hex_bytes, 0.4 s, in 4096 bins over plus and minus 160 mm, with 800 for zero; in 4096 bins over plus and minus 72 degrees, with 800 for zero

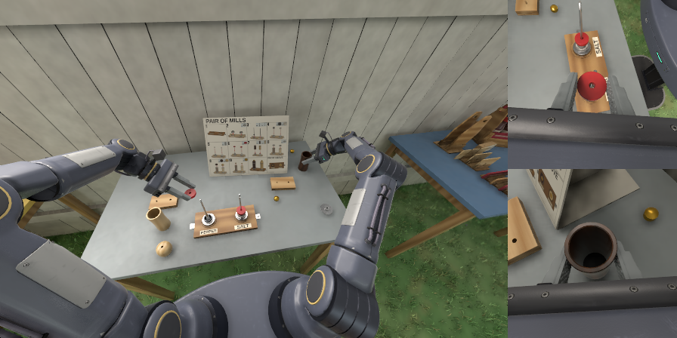R 275 622 652, -66 71 25, 36 0 93, 51. L -223 480 338, 70 71 -7, -10 0 -99, 38. Base. Camera 697, 0 73 68, 100 0 0

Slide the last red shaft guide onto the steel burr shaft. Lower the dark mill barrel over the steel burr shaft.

8008008008008008009F77C082E7EB800800800BF4800800800
